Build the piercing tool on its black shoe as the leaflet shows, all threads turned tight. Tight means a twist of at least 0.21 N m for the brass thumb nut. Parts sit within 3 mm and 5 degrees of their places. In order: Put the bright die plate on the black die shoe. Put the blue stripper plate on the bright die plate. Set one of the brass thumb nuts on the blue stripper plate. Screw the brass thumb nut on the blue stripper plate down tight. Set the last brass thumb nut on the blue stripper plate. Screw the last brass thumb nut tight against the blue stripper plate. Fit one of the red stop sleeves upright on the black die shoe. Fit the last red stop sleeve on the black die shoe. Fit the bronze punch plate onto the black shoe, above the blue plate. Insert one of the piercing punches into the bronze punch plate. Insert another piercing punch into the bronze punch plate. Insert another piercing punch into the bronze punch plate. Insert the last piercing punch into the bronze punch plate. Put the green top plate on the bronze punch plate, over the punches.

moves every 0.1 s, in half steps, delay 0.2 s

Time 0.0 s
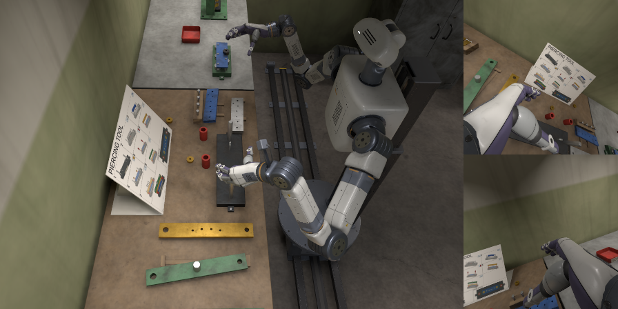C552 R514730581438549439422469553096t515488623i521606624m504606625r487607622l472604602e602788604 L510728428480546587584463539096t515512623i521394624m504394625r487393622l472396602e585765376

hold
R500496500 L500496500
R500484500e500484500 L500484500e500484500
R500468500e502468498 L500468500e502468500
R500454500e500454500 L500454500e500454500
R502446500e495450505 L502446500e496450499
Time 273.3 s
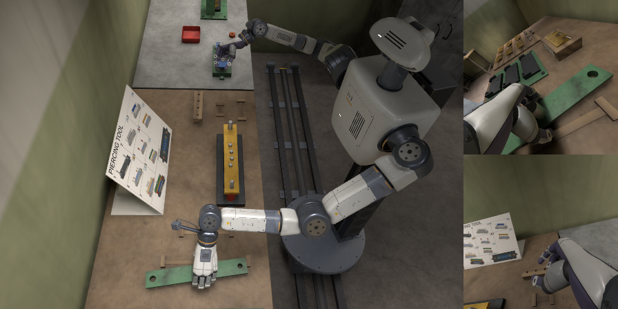C552 R497747566476564427405500531015t515526625i515567626m506543574r490540566l479539560e610744595 L482799361486599501497499600054t515490625i521420625m504422625r487422622l473422610e572750388

Lt500493500m500497499r500499500
Lt500493499i500505500m500504499r500502499l500499500
Lt501484497i500510499m500510498
Lt502475494i500515498m500514497r501505499
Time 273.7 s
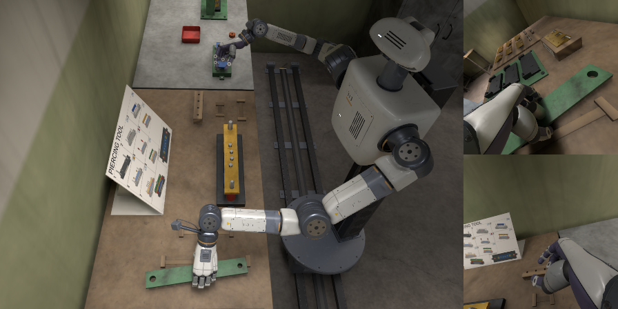C552 R497747566476564427405500531015t515526625i515567626m506543574r490540566l479539560e610744595 L482799361486599501498498600051t515486625i521417625m504423625r487425622l473426610e572750388

Lt501474494m500510497r501505499l500501500
Lt501473494i500514498m500511498
Lr500504499l500502500
Lm500509499
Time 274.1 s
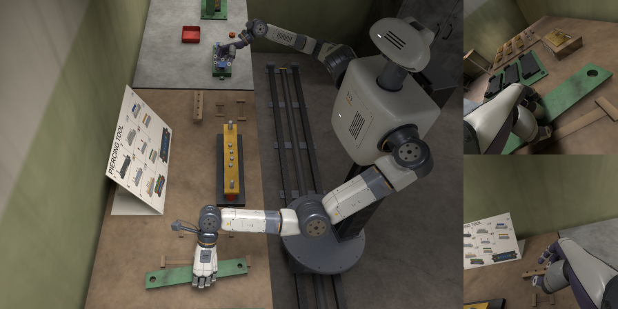C552 R497747566476564427405500531015t515526625i515567626m506543574r490540566l479539560e610744595 L482799361486599501497499600043t516483624i521422625m504429624r488428621l473426609e572750388

L499496504m500506499
L499494504
L499486504
L499476504
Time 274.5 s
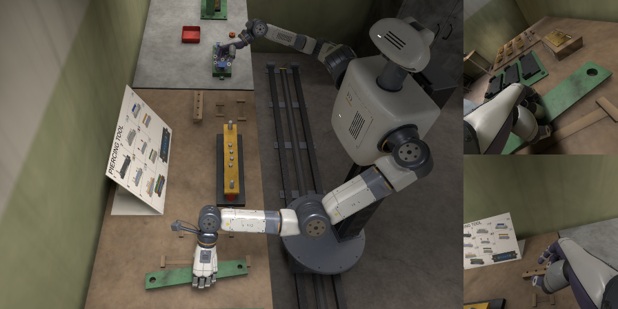C552 R497747565476564427405500531015t515526625i515567626m506543574r490540566l479539560e610744595 L482799361486599500498500600040t516482624i521423625m504432624r487430621l472426609e572750388

L499466504
L500456500t500475494m501502500r500502500l501503500
L500458498
L501472496t500480495i500517497m500509499r500502500l500502500
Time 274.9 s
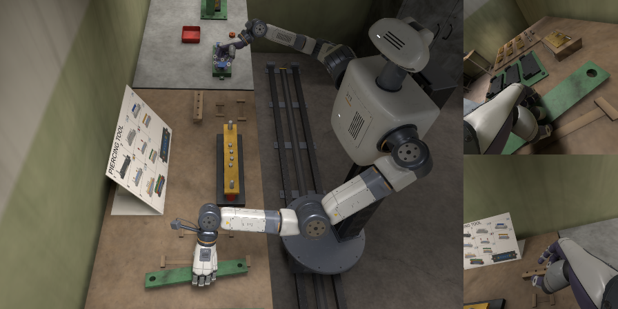C552 R496747566476564427405500532015t515526625i515567626m506543574r490540566l479539560e610744595 L481795362486599501498499600031t516475623i521425625m504434624r488431621l473427609e572750387

L498476500t502483496m500510498r500503500
Lt505484496i499519496m500510498
Lt503492498i500507499m500506499l500501500
Lt500501501i500502500m500504500
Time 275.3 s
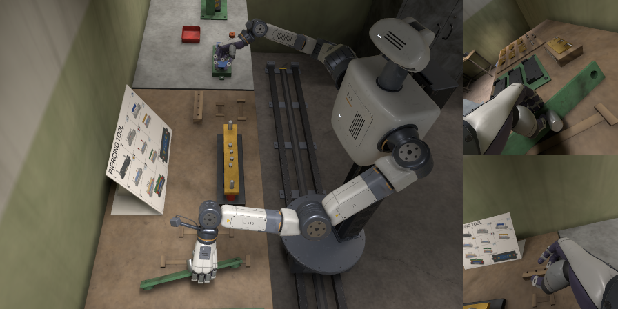C552 R497746565476564427405500531015t515526625i515567626m506543574r490540566l479539560e610743595 L481791361485599501497499600007t515460620i521436624m504441624r488434621l473428609e572749386

L500502502t498507503i500500501m500502500
L500498502t498509503i500499501
L499492504i500499501m500501500r500499500
L501474504t501509502i500497501m500493500r500497501
